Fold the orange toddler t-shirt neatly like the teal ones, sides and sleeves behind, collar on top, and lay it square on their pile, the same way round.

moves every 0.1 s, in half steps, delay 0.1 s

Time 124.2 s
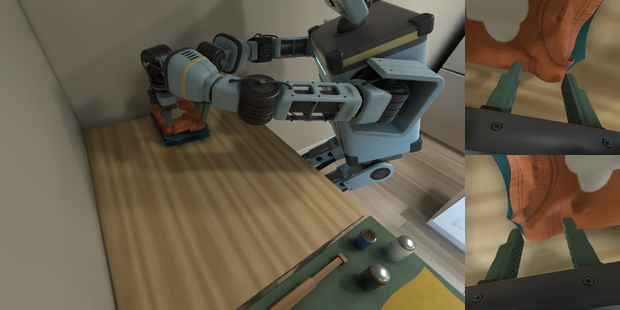C543 R477611432482598500449491585044e536567490 L450611416495600507552509415044e521563376

R485498527495500504500 L484498525495500504500
R485500527495500505484 L484502525495500505484
R486504525495500505500 L486506523495500505500
R489506520495498505500 L486508518495498505500
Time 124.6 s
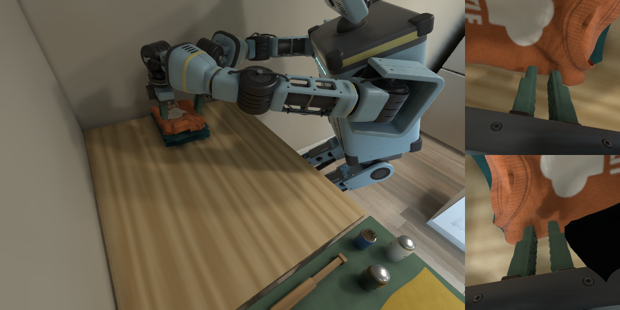C543 R474610438479598496449492586014e534568498 L446611422492600504552508415014e521562386

R493510512495498505500 L489512513
R494512510497500503500 L494512508497500503500
R496512507497500503500 L495512505497500503500
R499508502 L497510505497500503500
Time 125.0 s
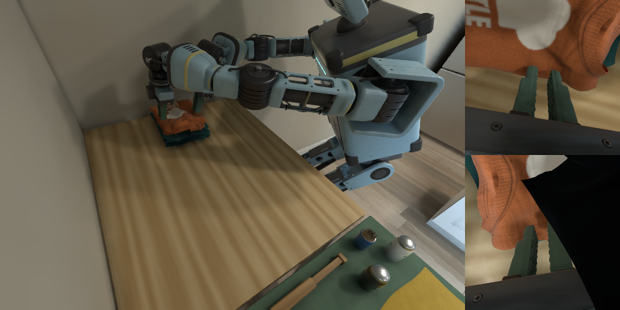C543 R472612441476597493449494586014e534571503 L444613424489599501552506415014e521562392

hold
R500502500
hold
hold
L500502500
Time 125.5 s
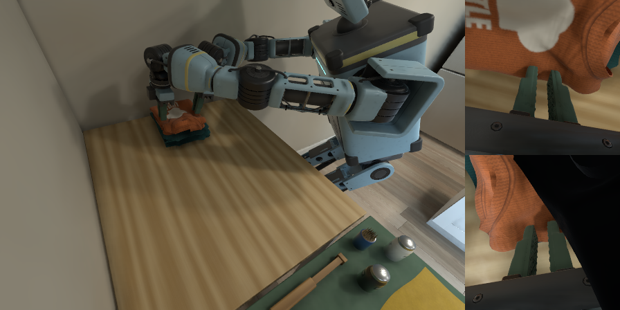C543 R472613441475596492448494585014e534572504 L444614425488599500552506415014e521563393

R500502500 L500504500
R498504501 L500506500
R498506499 L500506500
R498506499 L498506501
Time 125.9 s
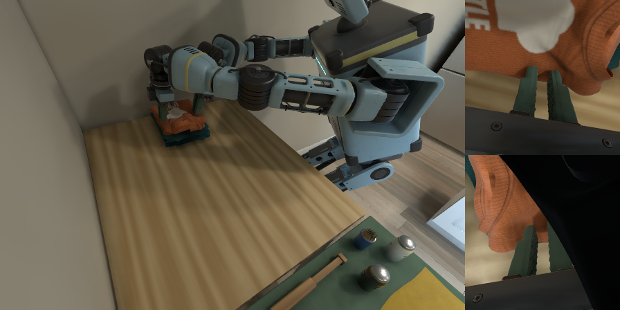C543 R472614441475596492448494585014e534572504 L444615425488599500552506415014e521563393

R500506500 L498506501
R500506500 L500506500
R498508499 L499506498
R498508499 L498506499
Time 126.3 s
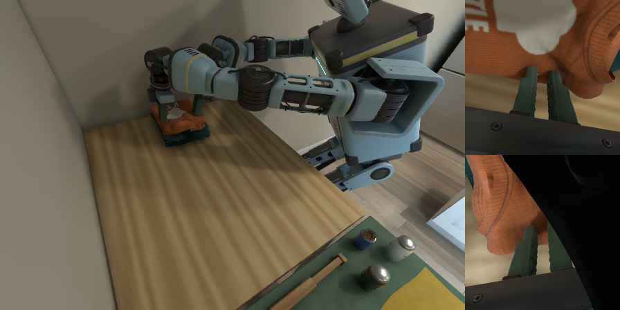C543 R472615441475596492448494585014e534573504 L444616425488599500552506415014e521564393

R498506499 L498508501
R498504501 L501506502
R500506500 L500506500
R500506500 L499506498
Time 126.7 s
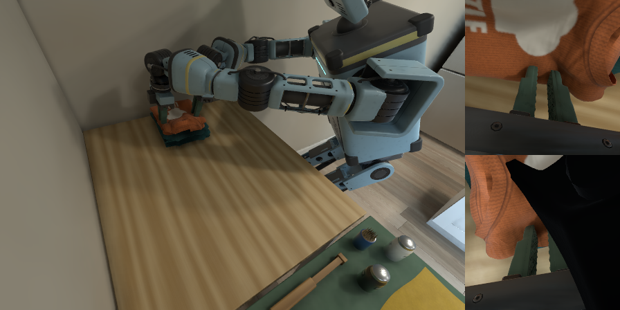C543 R471617441475596492448494585014e534573503 L444618425488599500552506415014e521564394

R498506499 L498508501
R498506499 L498508501
R498508499 L500508500
L500506500
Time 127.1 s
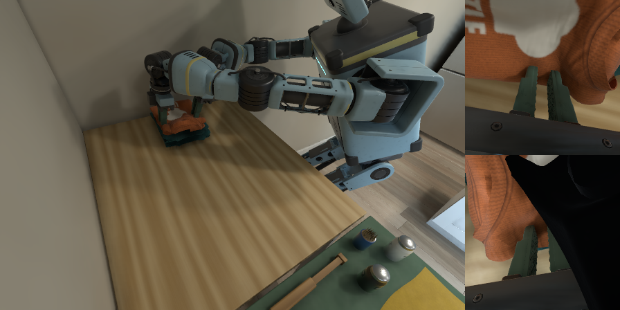C543 R471618441475596492448494585014e534574503 L444619425488599500552506415014e521565395

R498506499
L498506501
hold
R500504500 L498506501
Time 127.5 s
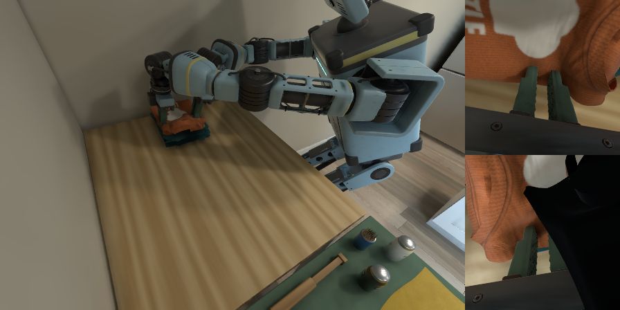C543 R471619441475596492448494585014e534574503 L444619425488599500552506415014e521565395

R498506501 L498508501
hold
R498506499
hold
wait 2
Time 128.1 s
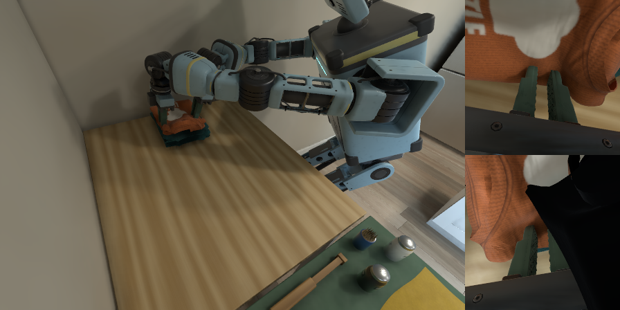C543 R471619441475596492448494585014e534574503 L444619425488599500552506415014e521565396

R498508499 L498508501
hold
R498506501
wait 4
R499508496498500501506 L499508498499500498506
R500508494498500501513 L503510495498500499513
R502508493498500499500 L502510493495500497500
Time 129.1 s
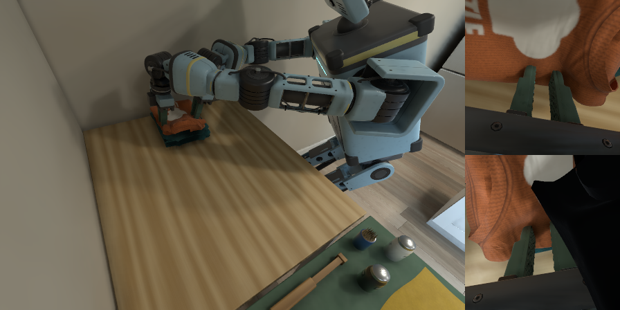C543 R471619440474596491448494585025e534574503 L444619425489599499552505415024e521565396

R504510491497500497508 L503512489495500497508
R504510491 L505512488497500497500
R504510491498500499508 L504512486497500497508
R505510488 L504512486
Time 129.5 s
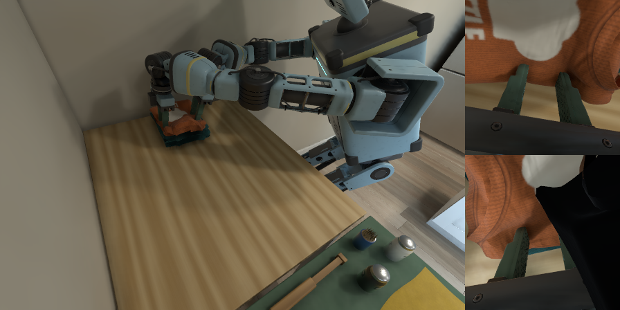C543 R471619439475596490449496586039e534575503 L445619424490599497551503414039e521565396

R506512490499500498508 L504512486498500499508
R507512488 L504512484
R505512488499500498508 L504512484500498500508
R505512488 L504512486502498499500
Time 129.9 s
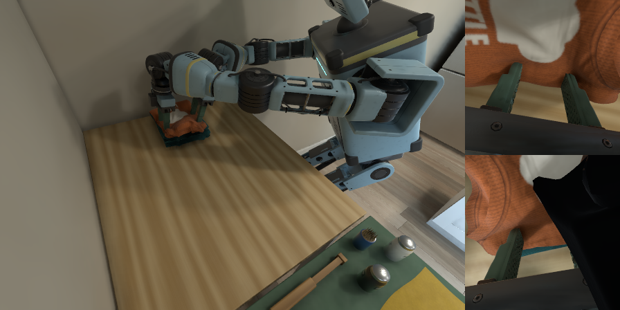C543 R472619438475596489449496586054e534575502 L445619422490599496551502414053e521566393

R506512490 L504514486502500499500
R504512491502500499500 L503514489
hold
hold
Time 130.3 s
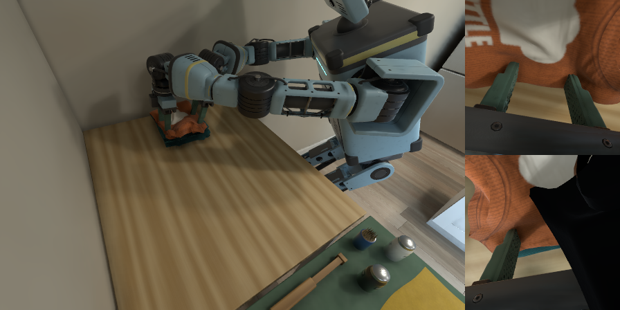C543 R473619437475596490449496586055e534575501 L446619421489599498552503414054e521566388

hold
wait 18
R501502496 L500504492
R503490495501498498497 L499492490500500500497
R505480495 L501482489502500499500
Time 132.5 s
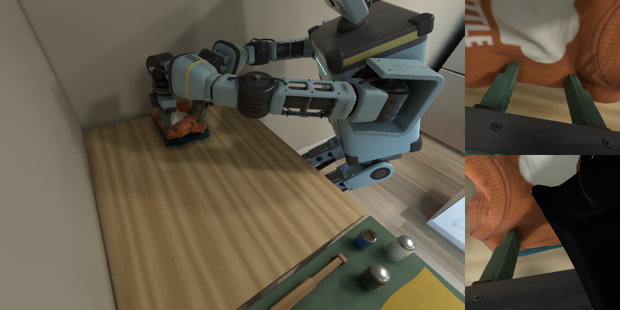C543 R473618437476596490448496586055e534574501 L446619421490599497552503414055e521566387

R507472494501500498495 L504472491504500499495
R511470495503500497500 L506470492506500500500
R512474492505500496497 L509474489508500500497
R516480489505500496500 L510480483510500499500
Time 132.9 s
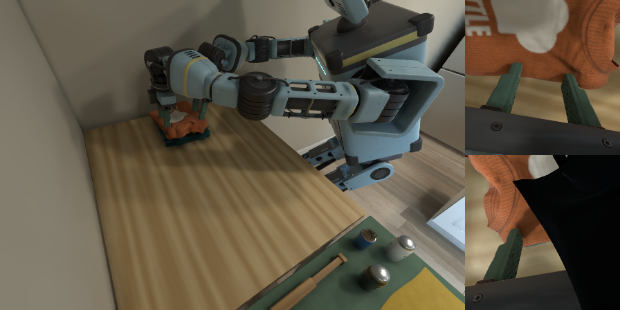C543 R475612435478597492448495585046e534571500 L447613419490599501552506415044e521564383

R518484489505502496500 L512484482510500499497
R518492489505502496500 L512492482510500497500
R517496487505500496495 L512496482510502497497
R513500488503500495500 L510500485508502500500
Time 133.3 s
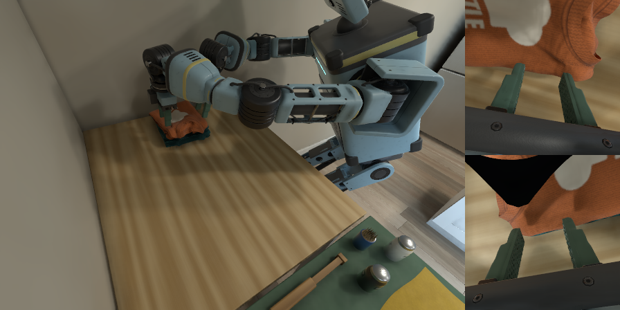C543 R479609433480598496448493585041e534568496 L450610415491599508552512415038e521564373

R509502489503500497500 L509502487508500500500
R506504492503500497500 L506504490508500498500
R505504495 L502504493506500498500
hold
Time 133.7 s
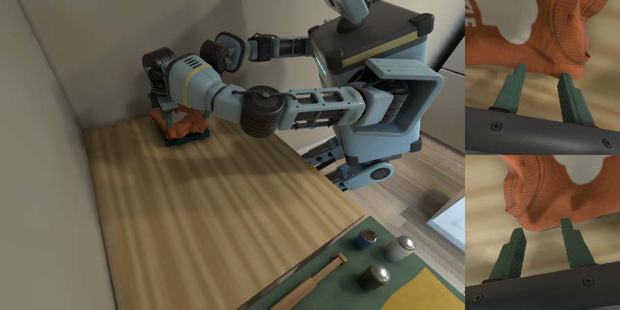C543 R481610430483598498448493585041e535568493 L451611412492599514551516416038e523566367

L500502500500500500497
hold
hold
R500502500
hold
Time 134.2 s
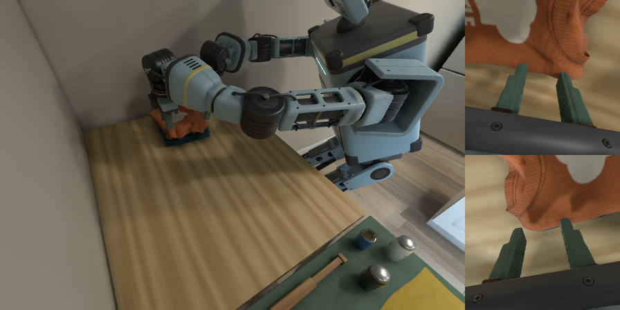C543 R481610430483598498448493585041e535568493 L451611412492599515551517416035e523567366

R500500500502500499500
hold
hold
L495500497497512505504
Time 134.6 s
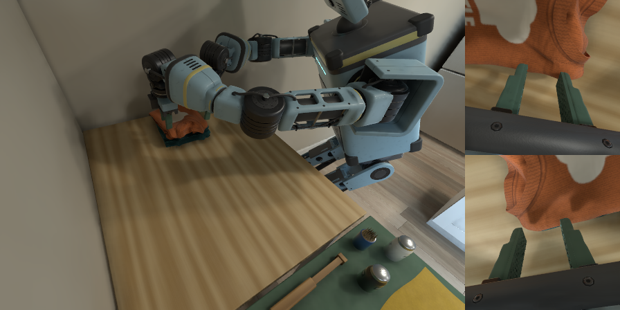C543 R481610430483599499448492585041e535568492 L451611412492599515551517416035e523567366

R502500499 L490498494496522507507
R504498499 L487500491493524506500
R506498498 L488506493491520507500
R506498500 L490514494491512505500
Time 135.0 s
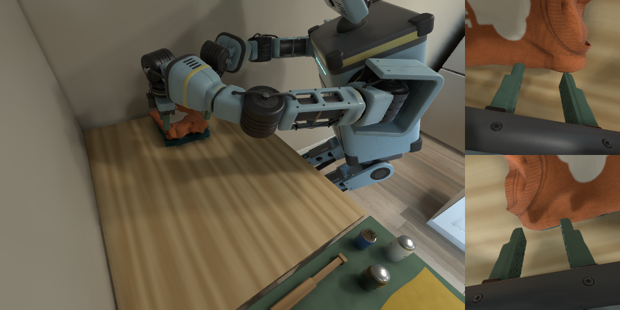C543 R481610430483599499448492585041e535568492 L449611411490599513540516409042e523566367

R506498500 L493520496492506502500
R506498498 L498524501
R506498498 L503524503
L507520502e502504491
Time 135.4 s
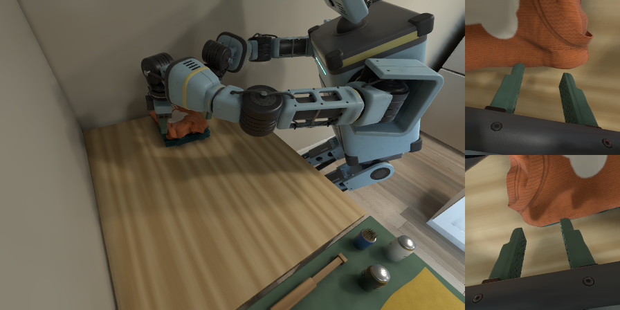C543 R483609430483599499448492585041e535568493 L448615410488599508533512406042e522567369

R504500499 L507514502
L504506501501500502500
hold
L500500500
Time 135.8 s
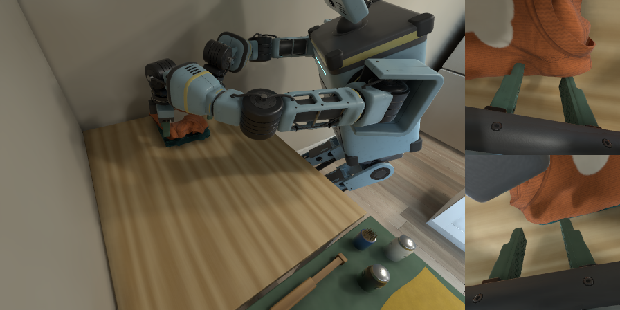C543 R484609430483599498448492585041e535568493 L449618411488599508533512406042e523568367

hold
hold
L500502500
L500506500
L498508501
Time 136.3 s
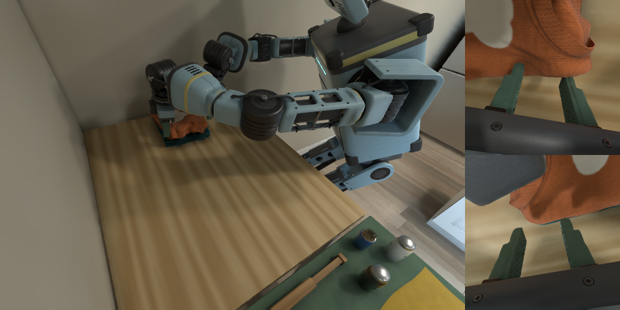C543 R483609430483599499448492585041e535568493 L449618411487599508533512406042e523568367

L498508501
L500508500
L500508500
L498508501
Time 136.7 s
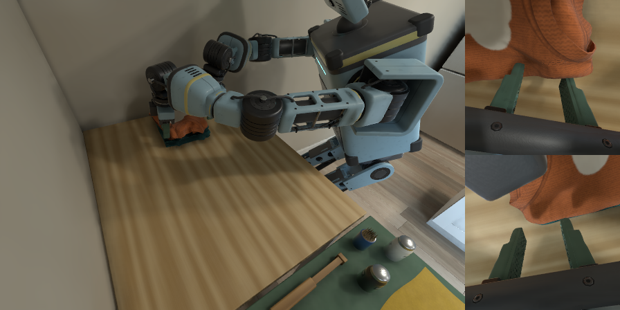C543 R484609430483599499448492585041e535568493 L449620411487599508533512406042e523569367

hold
L500506500
L500508500
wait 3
L501508502
hold
hold
L500510500
hold
hold
R498500501
